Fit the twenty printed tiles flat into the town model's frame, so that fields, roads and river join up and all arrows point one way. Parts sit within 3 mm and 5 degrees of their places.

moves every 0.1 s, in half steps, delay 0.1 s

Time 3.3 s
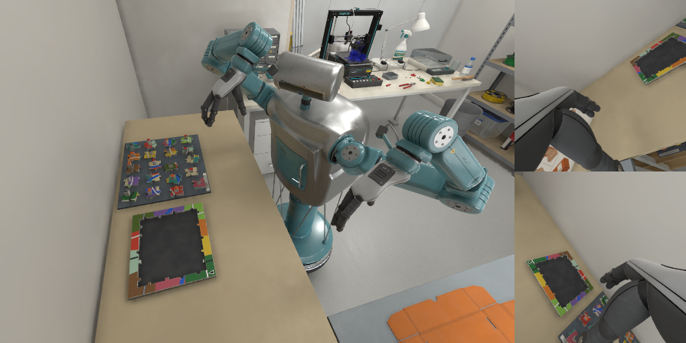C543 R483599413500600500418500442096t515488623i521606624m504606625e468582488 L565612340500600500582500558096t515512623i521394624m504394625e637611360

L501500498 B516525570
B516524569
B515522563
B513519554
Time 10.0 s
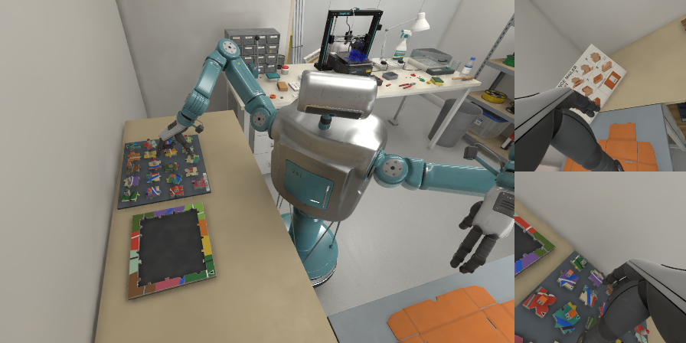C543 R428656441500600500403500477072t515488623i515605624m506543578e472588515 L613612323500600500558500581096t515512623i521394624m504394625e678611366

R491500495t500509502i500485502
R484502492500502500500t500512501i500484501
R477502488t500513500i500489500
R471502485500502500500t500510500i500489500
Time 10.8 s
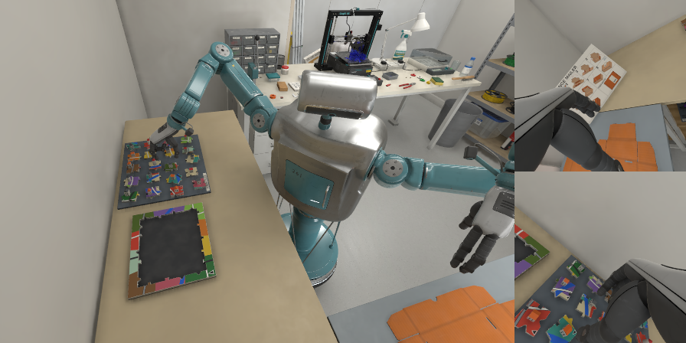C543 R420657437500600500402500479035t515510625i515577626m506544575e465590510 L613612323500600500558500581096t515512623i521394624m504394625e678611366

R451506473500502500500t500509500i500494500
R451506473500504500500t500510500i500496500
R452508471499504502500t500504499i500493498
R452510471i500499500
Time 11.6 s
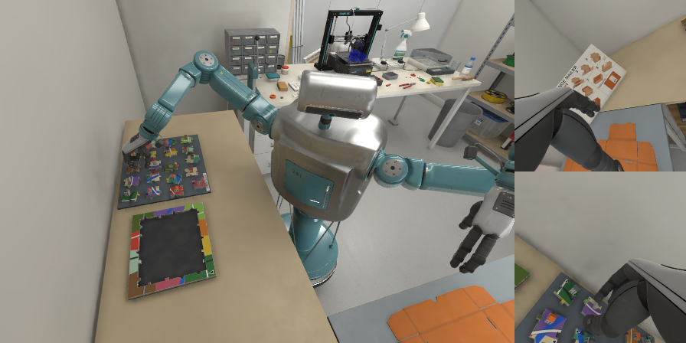C543 R399660425501600501401501484011t515527624i516562625m506543574e453593493 L613612323500600500558500581096t515512623i521394624m504394625e678611366

R458518476i499506501m500500501
R462520478499502502500
R467522481t500501500
R472524484500502500500
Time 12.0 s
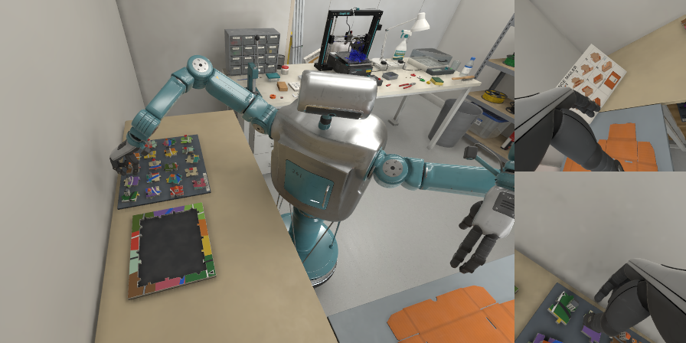C543 R390664420500600501401500486013t515527625i515566625m506543574e450595484 L613612323500600500558500581096t515512623i521394624m504394625e678611366

R477524488
R482522491
R489522495
R493520496497502501500
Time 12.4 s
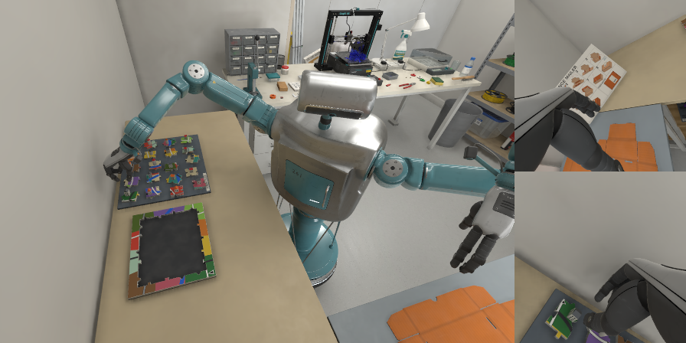C543 R385669417500600501401501487012t515527625i515566625m506543574e447597478 L613612323500600500558500581096t515512623i521394624m504394625e678611366

R496518498
R498514499
hold
hold
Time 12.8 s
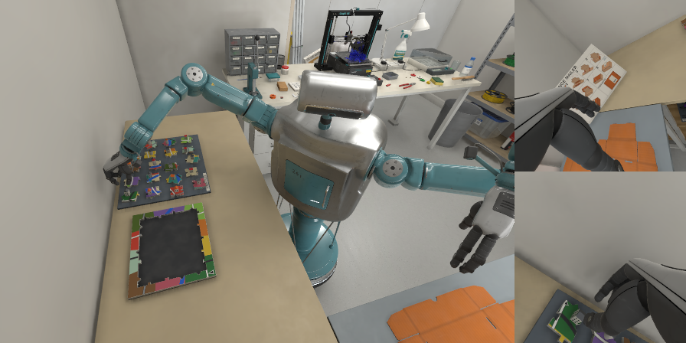C543 R384673416500600500401500488012t515527625i515566625m506543574e446599477 L613612323500600500558500581096t515512623i521394624m504394625e678611366

hold
hold
R499524502
R499548502
R499552502
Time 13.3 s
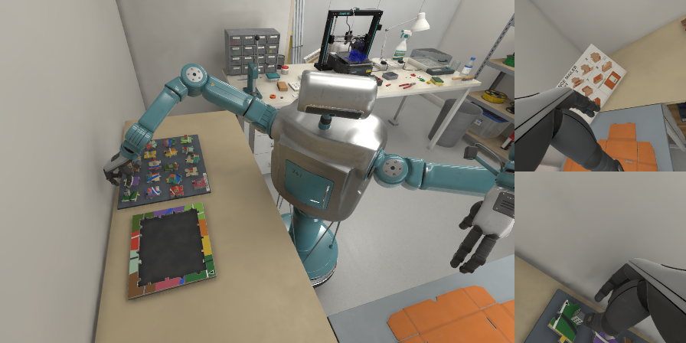C543 R384675416500600500401500488012t515527625i515566625m506543574e446599476 L614612323500600500558500581096t515512623i521394624m504394625e678611366

R500542500
R502532501
R500522500
R500512500
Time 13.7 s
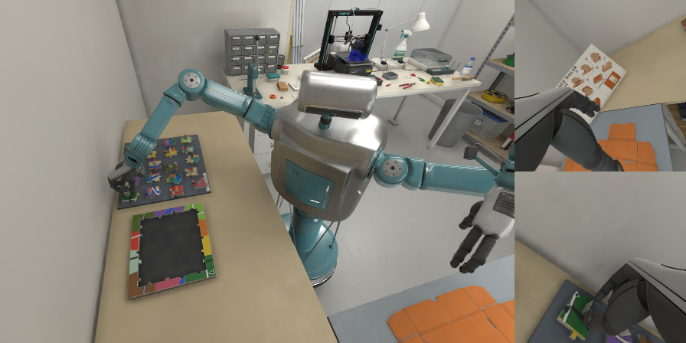C543 R384685417500600500401500488012t515527625i515566625m506543574e444603474 L613612323500600500558500581096t515512623i521394624m504394625e678611366

hold
hold
hold
Rt500506500i500496500
hold
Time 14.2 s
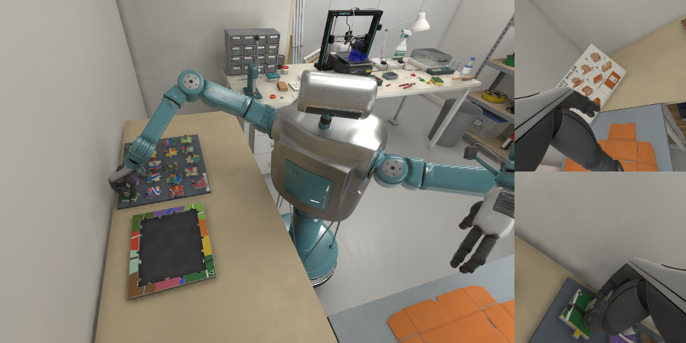C543 R384686417500600500401500488012t515528625i515566625m506543574e444603474 L613612323500600500558500581096t515512623i521394624m504394625e678611366

Rt500506500i500495500
Rt500505500i501495500
Rt500505500i501495500
Rt500503499i500497499
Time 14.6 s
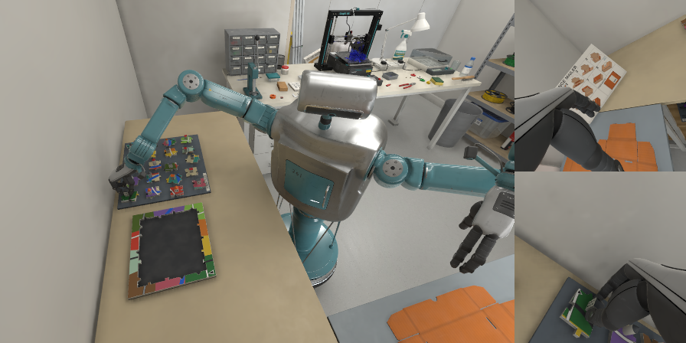C543 R383686417500600500401500488004t515534625i516561626m506543574e444603474 L613612323500600500558500581096t515512623i521394624m504394625e678611366

Rt500507497i500494497m500500497
hold
R500486500t500509497i501493498m500500497
R500460500t501508498m500500497e507482504
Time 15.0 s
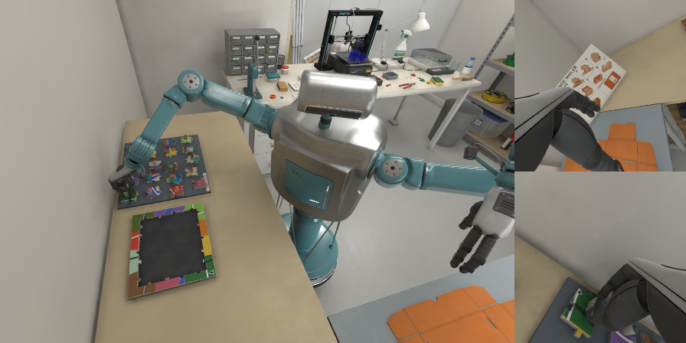C543 R383686417500600500401500488002t515535624i516560625m506544572e444603474 L613612323500600500558500581096t515512623i521394624m504394625e678611366

R505440494500494500500m500500497e512472511
R517434484500484500500
R538444465500470500500m500500497
R562464444500452500500
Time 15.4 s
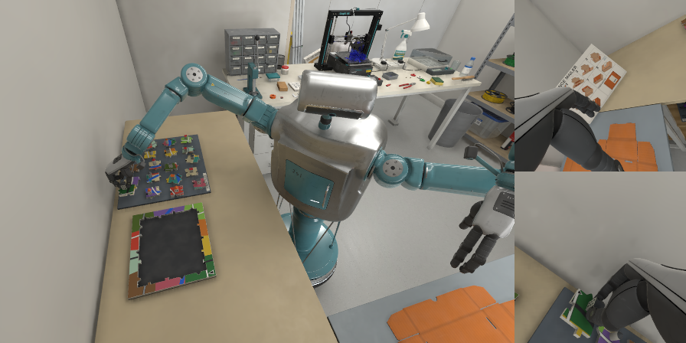C543 R387672413500600499403500476002t515535624i516560625m506544568e447598478 L613612323500600500558500581096t515512623i521394624m504394625e678611366

R581482425500442500500i501492498m500500497
R593492415500440500500
R599498411500440500500
R600500410498440499500
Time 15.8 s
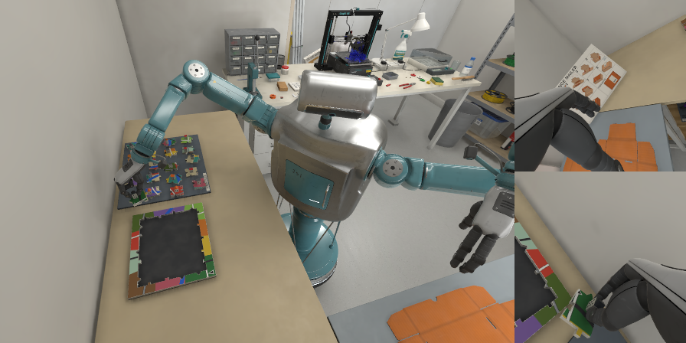C543 R406670396499600500422499437002t515535624i515560626m506544565e448596476 L613612323500600500558500581096t515512623i521394624m504394625e678611366

R599500407498440499500
R599500407498440499500
R600502410499440497500
R600502410499440497500
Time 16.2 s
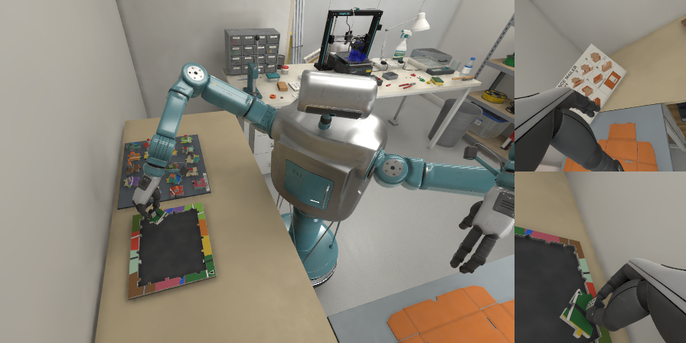C543 R428670376500600500457500410002t515535624i516560626m506544565e447596465 L613612323500600500558500581096t515512623i521394624m504394625e678611366

R598500409498442499500
R598500409498442499500
R597504410498442499500
R595512411499442497500
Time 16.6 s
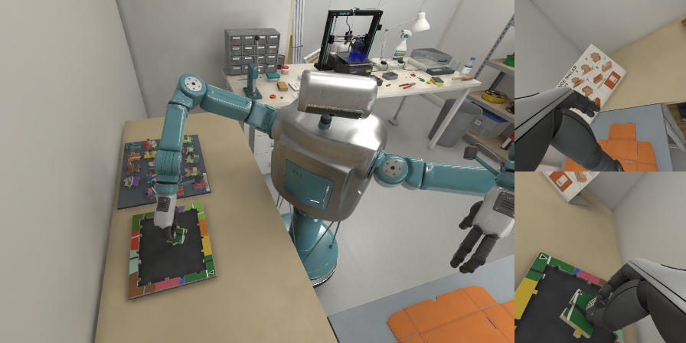C543 R446670359501600499493499400002t515535624i516560626m506544565e447599454 L613612323500600500558500581096t515512623i521394624m504394625e678611366

R578526425498450499500
R554544451498462499500e500564446
R528552476498478499500e494562472
R509552491e493550487
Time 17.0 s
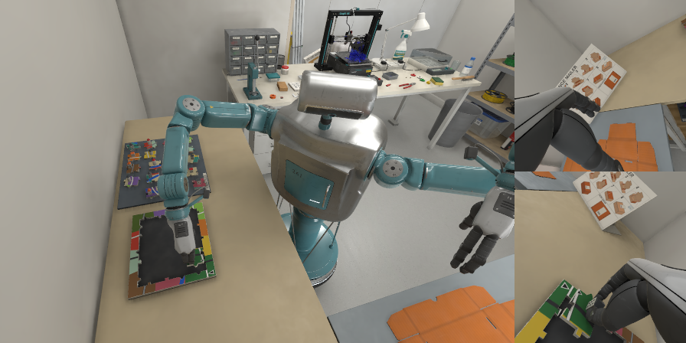C543 R461677345502600500526499403002t515535624i516560626m506544565e448610439 L614613323500600500558500581096t515512623i521394624m504394625e678611366

R502536496
hold
R499504502
R499500502500498500500
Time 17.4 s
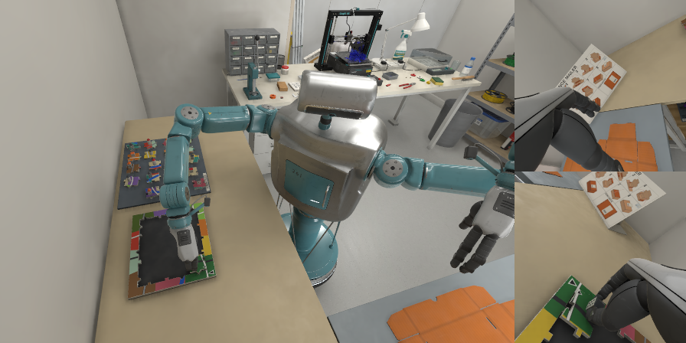C543 R461683344502600499527499404002t515535624i516560626m506544565e447617437 L613612323500600500558500581096t515512623i521394624m504394625e678611366

hold
hold
hold
R500500500500502500500
R499502502498504499500
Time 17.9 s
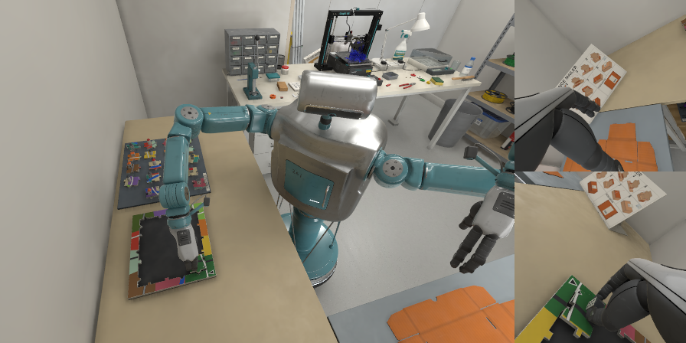C543 R461683345502600499528499404002t515535624i516560626m506544565e447617437 L613612323500600500558500581096t515512623i521394624m504394625e678611366

R499504502
R497508501
R499510502
R500512500
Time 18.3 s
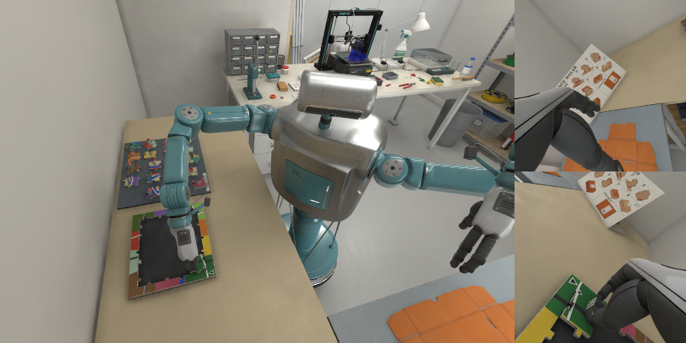C543 R461684345502600498526498404002t515535624i516560626m506544565e447618437 L613612323500600500558500581096t515512623i521394624m504394625e678611366

R500512500
R500512500
hold
hold
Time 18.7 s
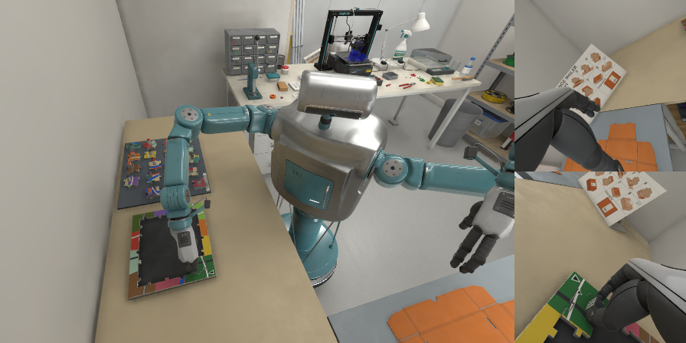C543 R461686345502600498526498404002t515535624i516560626m506544565e447619437 L613612323500600500558500581096t515512623i521394624m504394625e678611366

hold
R500502500t501504499i501496499
Rt500501500i500499500
Rt500499500i500501500
Rt500498500i500502500
Rt500498500i500502500
R500496500t500497500i499503500
R500474500t500495500i499504500m500500502
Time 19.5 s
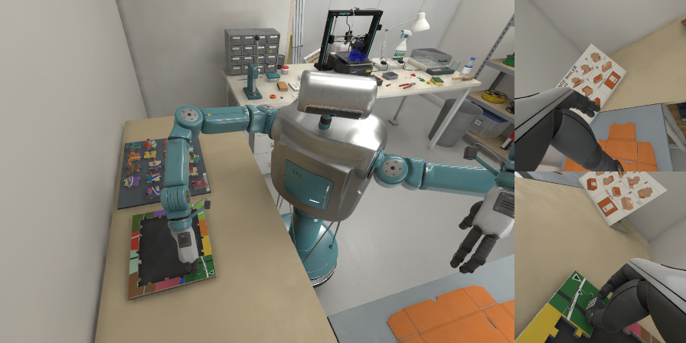C543 R461687345502600498526498404006t515532625i516562626m506544565e447619437 L613612323500600500558500581096t515512623i521394624m504394625e678611366

R498450504m500500505
R491432522500506500500
R481430546500512500500m500501504
R469450578500518500500m500500502
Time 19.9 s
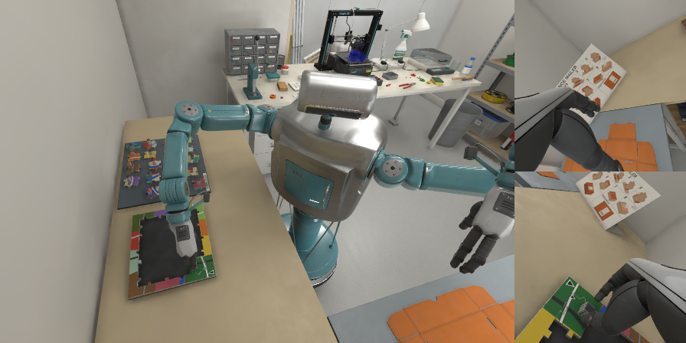C543 R460678347502600498525498403012t515528625i515566626m506544569e446614440 L613613323500600500558500581096t515512623i521394624m504394625e678611366

R458474604502522501500m500500502
R454490618502522501500m500500502
R454498618502520501500m500500502
R454502618502518501500m500500502
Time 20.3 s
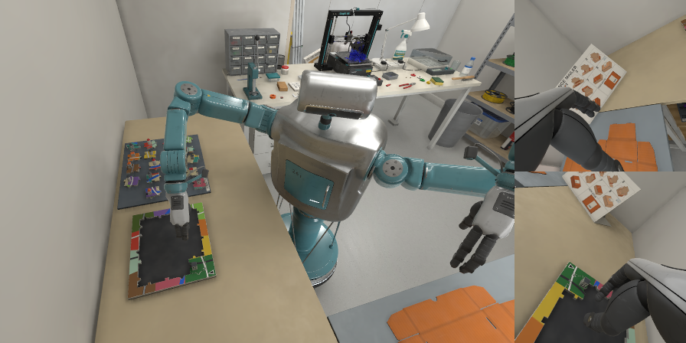C543 R452670367501600498510498401013t515528625i515567626m507544572e443608462 L613612323500600500558500581096t515512623i521394624m504394625e678611366

R453502620503516499500
R453502620503516499500
R453502620502516501500
R451502619502514501500
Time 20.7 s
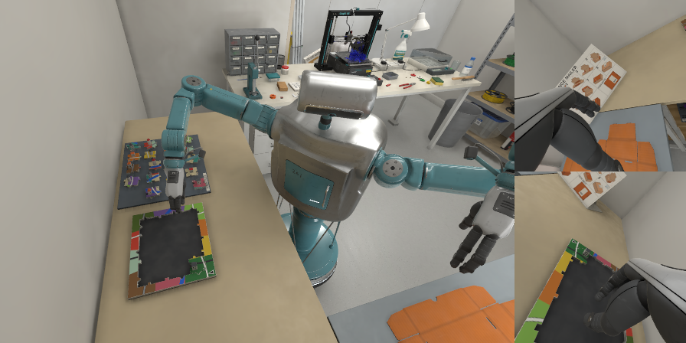C543 R442670392501600498497498400013t515528625i515567626m507544574e443615489 L613612323500600500558500581096t515512623i521394624m504394625e678611366

R450502620504514500500
R450500620504514500500
R450500620504514502500e552592569
R452502621502512501500e555580555
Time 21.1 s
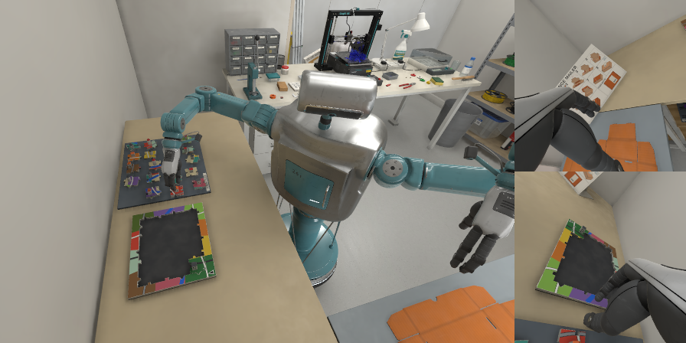C543 R432670418501600498487498401013t515528625i515567626m507544574e452635511 L613612323500600500558500581096t515512623i521394624m504394625e678611366

R451502623504510500500e553566545
R450500620504510500500e548556533
R450500620502510501500e543540526
R449500622502508501500
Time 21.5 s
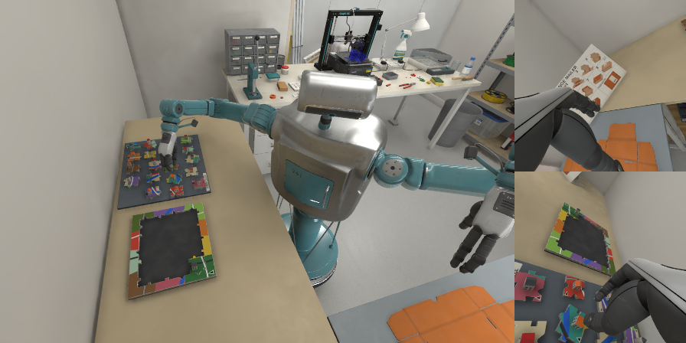C543 R423671443500600499478499402013t515528625i515567626m507544574e463651521 L613612323500600500558500581096t515512623i521394624m504394625e678611366

R451500623504508500500
R452500621504508500500
R450500620502506501500
R450500620502504501500
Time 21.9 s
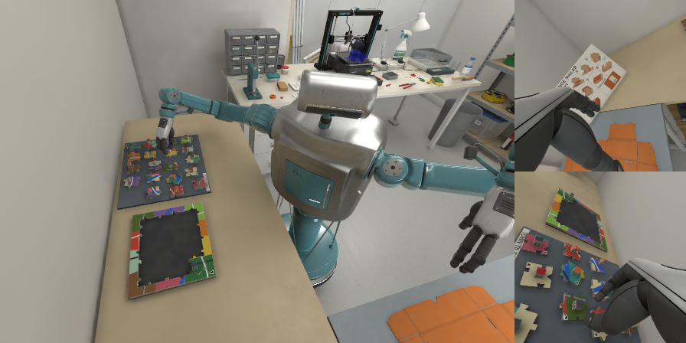C543 R413671468500600499472499404013t515528625i515567626m507544574e470656524 L613612323500600500558500581096t515512623i521394624m504394625e678611366

R453500615502504501500
R460502601
R465506586
R474510563
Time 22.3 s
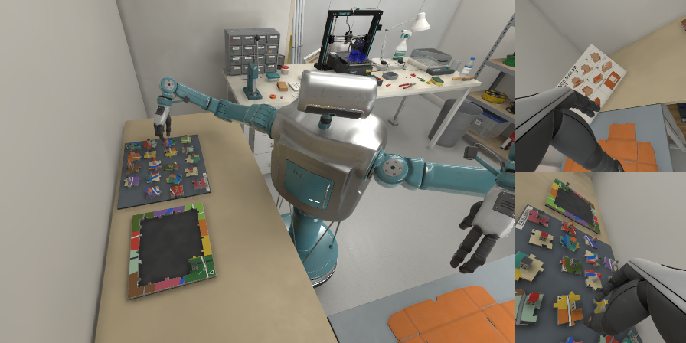C543 R403671494500600499469499405013t515528625i515567626m507544574e469654525 L613612323500600500558500581096t515512623i521394624m504394625e678611366

R483512543
R491508522e502488505
R495504509e503494504
Re501496503
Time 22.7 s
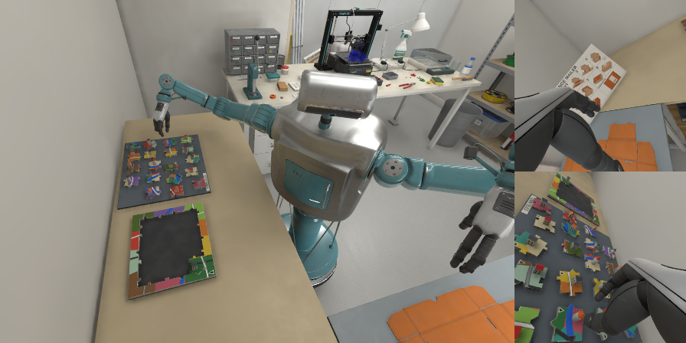C543 R400673502500600499470499405013t515528625i515567626m507544574e468652525 L613612323500600500558500581096t515512623i521394624m504394625e678611366

hold
hold
R499520497500502500500
R499542497
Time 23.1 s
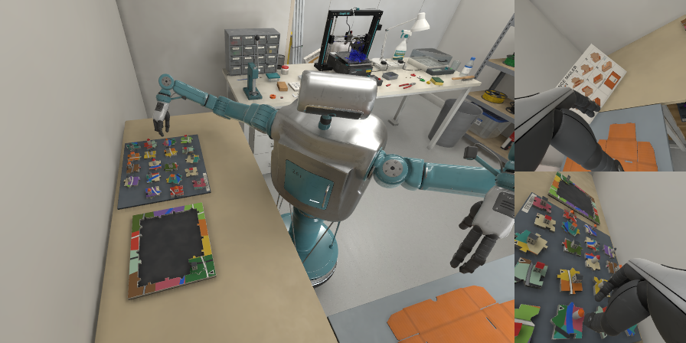C543 R399674502500600500470500405013t515528625i515567626m507544574e468652525 L613612323500600500558500581096t515512623i521394624m504394625e678611366

R499550497
R501544498
R500532500
R500522500
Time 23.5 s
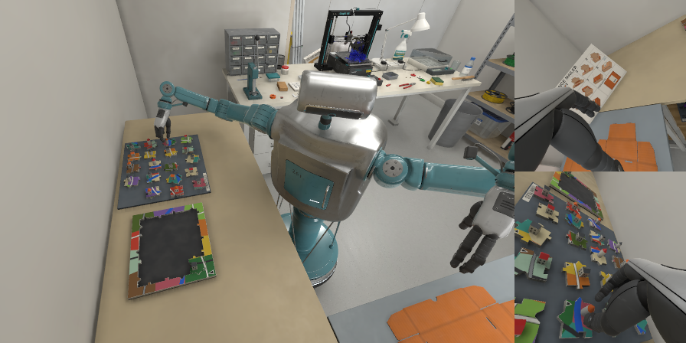C543 R399683501500600500469500405013t515528625i515567626m507544574e470655525 L613612323500600500558500581096t515512623i521394624m504394625e678611366

R500514500
hold
hold
hold
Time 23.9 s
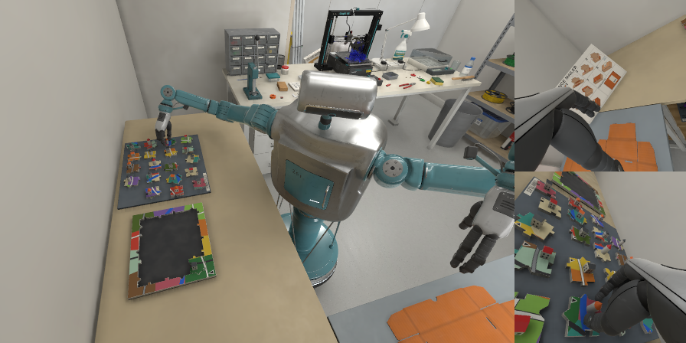C543 R399686501500600500469500405013t515528625i515567626m507544574e471657525 L613612323500600500558500581096t515512623i521394624m504394625e678611366

Rt500506500i501493500
hold
Rt500506500i501493500
Rt500505500i501493500
Rt500505500i501493500
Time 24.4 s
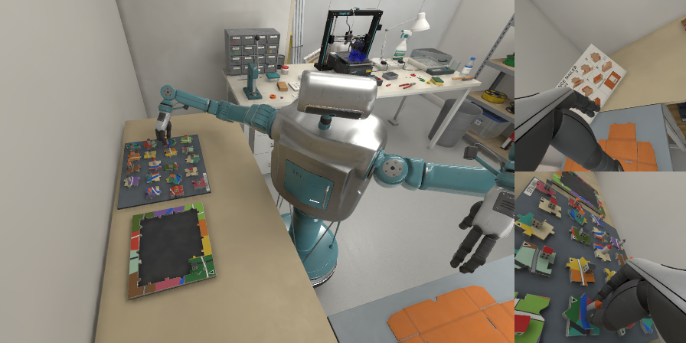C543 R399686501500600500469500405003t515533625i516560626m507544574e471657525 L613612323500600500558500581096t515512623i521394624m504394625e678611366

Rt500503498i500495498
Rt501507497i501492496m500500497
Ri501493497
R500486500t500510498i501492498m500500497
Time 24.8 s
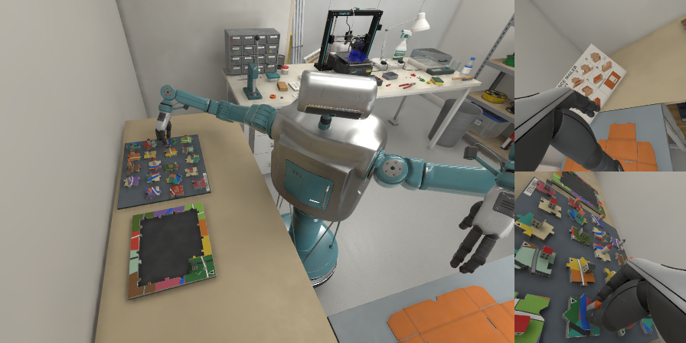C543 R399686501500600500469500405002t515534624i516557625m507544572e471657525 L613612323500600500558500581096t515512623i521394624m504394625e678611366

R500460500t500509498m500500497
R503438486
R508430457t501508498m500500497
R517440423500498500500
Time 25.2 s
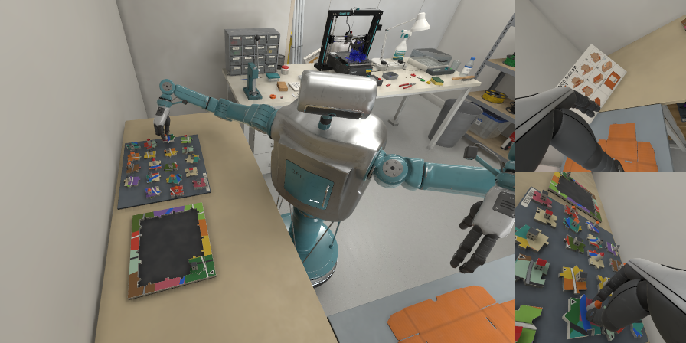C543 R400677499500600500469500405001t515534624i516558626m507544569e470655525 L613612323500600500558500581096t515512623i521394624m504394625e678611366

R523466393m500500497
R525486376e492498494
R528496371498498499500e489490495
R530500370e481488488
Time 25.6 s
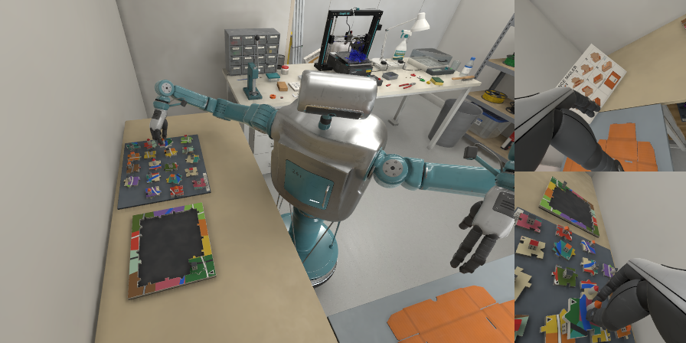C543 R404670476500600500470500405001t515534625i516557626m507544566e468653524 L613612323500600500558500581096t515512623i521394624m504394625e678611366

R530502370498498499500t502508498m500501499e473482482
R530502370e468472479
R532500371497498501500e462460474
R534500371e458452467
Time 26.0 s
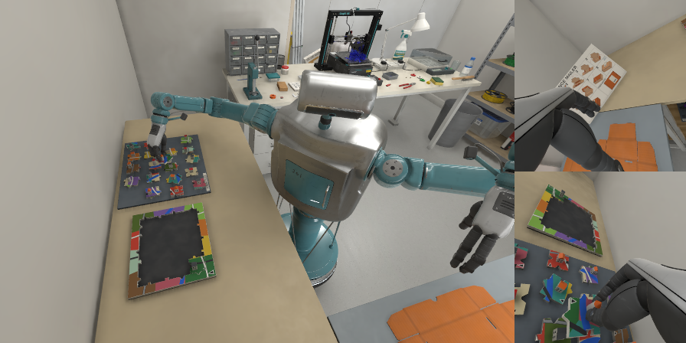C543 R412670445500600500471500404002t515534625i516557626m507545565e460646519 L613612323500600500558500581096t515512623i521394624m504394625e678611366

R536500372497498501500e454438459
R536500372
R539502371498498499500
R539502371498498499500
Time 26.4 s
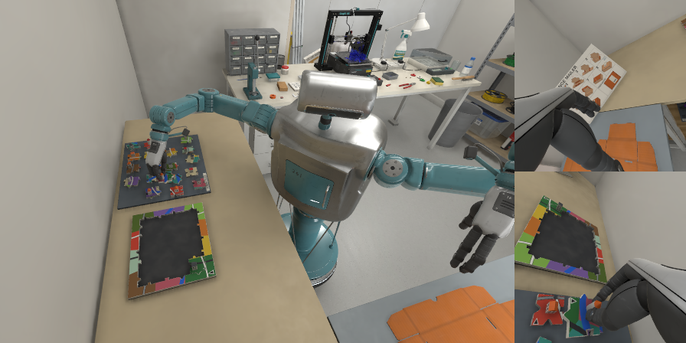C543 R419670421500600500472500404002t515534625i516557626m507545565e452636512 L613612323500600500558500581096t515512623i521394624m504394625e678611366

R540500372
R542500373497498501500e469424397
R542500373
R544502374
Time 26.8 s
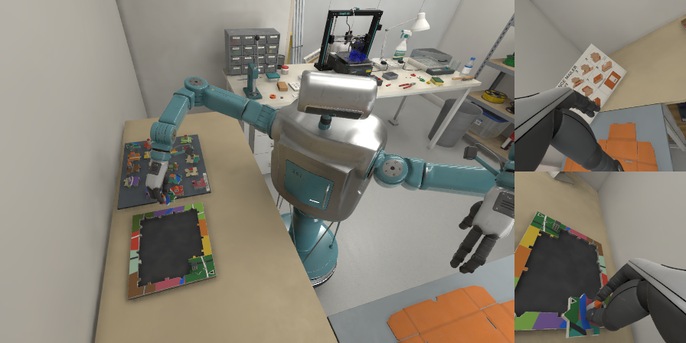C543 R429670391500600500474500404002t515534625i516557626m507545565e443614486 L613612323500600500558500581096t515512623i521394624m504394625e678611366

R546500375497498501500
R547500373
R547498373497498501500
R548502374
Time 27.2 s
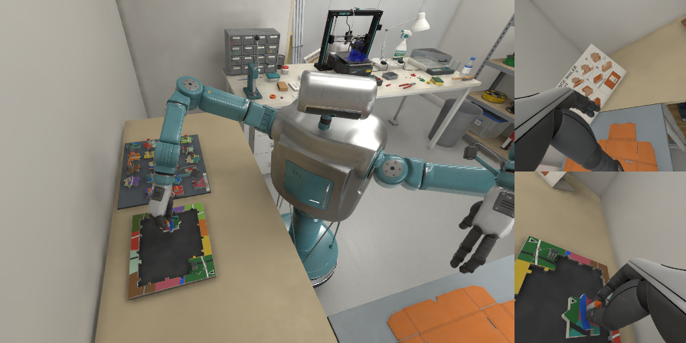C543 R439670364500600500475500403002t515534625i516557626m507545565e444605459 L613612323500600500558500581096t515512623i521394624m504394625e678611366

R547508376497498501500e527508381
R540522395e523532402
R530544423e505574433
R516554456e492588467
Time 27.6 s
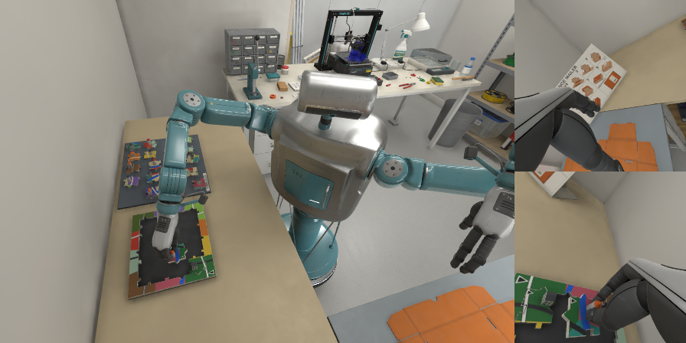C543 R447674344500600499476499403002t515534625i516557626m507545565e448607441 L614612323500600500558500581096t515512623i521394624m504394625e678611366

R502552483498500499500e492566485
R498536495
R498516499497500501500
hold
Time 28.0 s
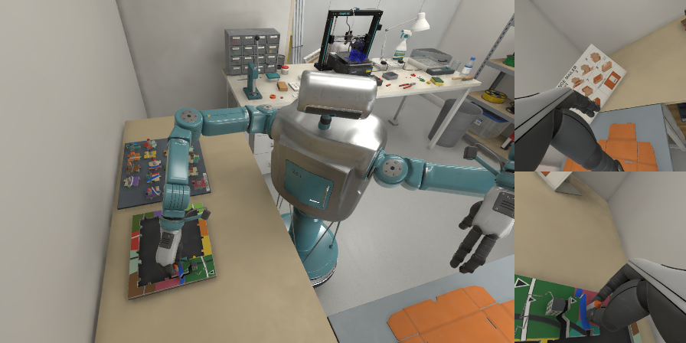C543 R448683340501600499476499403002t515534625i516557626m507545565e447621436 L613612323500600500558500581096t515512623i521394624m504394625e677611366

hold
hold
R502500501500502500500
R505500503497504501500
R506504505496504500500
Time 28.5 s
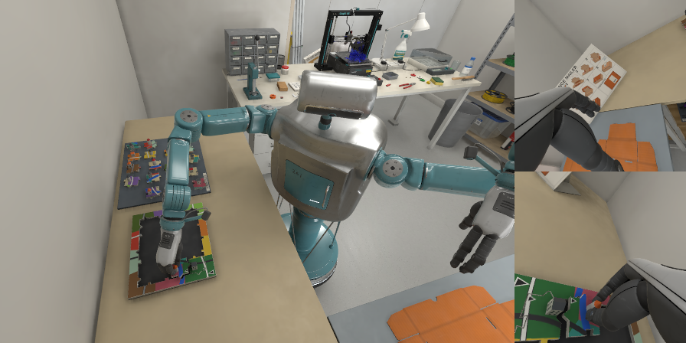C543 R448683341500600498475498403002t515534625i516557626m507545565e447620436 L613612323500600500558500581096t515512623i521394624m504394625e678611366

R503508504
R499512502500502500500
R498512499
R501512498
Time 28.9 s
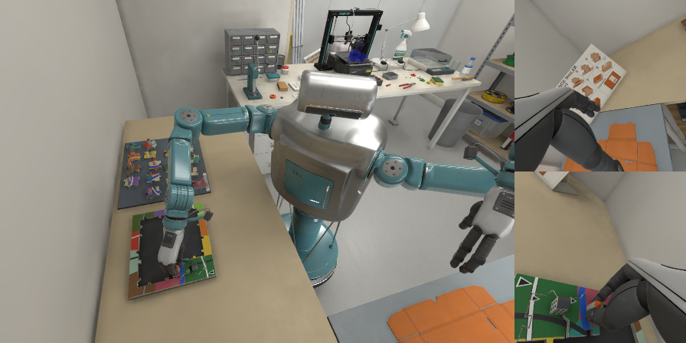C543 R449685341500600496473496404002t515534625i516557626m507545565e446621437 L613612323500600500558500581096t515512623i521394624m504394625e678611366

R500510500
R500506500
hold
hold
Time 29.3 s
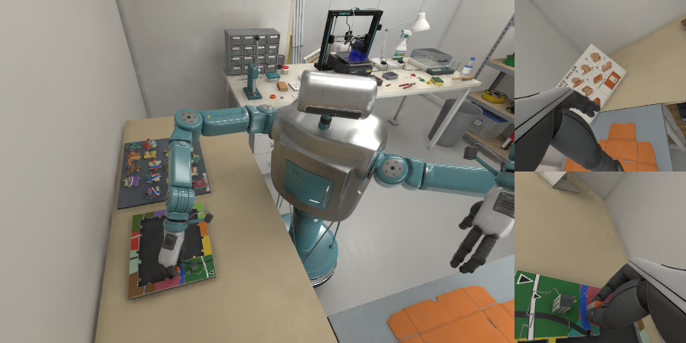C543 R449687341500600496473496404002t515534625i516557626m507545565e446622437 L613612323500600500558500581096t515512623i521394624m504394625e678611366

Rt500504499i501496499
R502500501t500499500i500499500
Ri500501500
Rt500498500i500501500
Rt500498500i499502500
R500496500t500497500i499503500
R500476500t500493500i499509499m500500502
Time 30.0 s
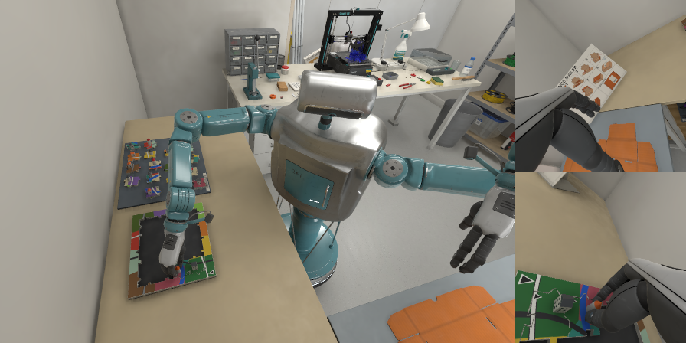C543 R449687341500600496473496404006t515532625i516559626m507545565e446622437 L613612323500600500558500581096t515512623i521394624m504394625e678611366

R500454500500498500500t500496500i499507499
R500442504500492500500i500504499m500498505
R499442515502484501500m500499504
R498454535502470501500
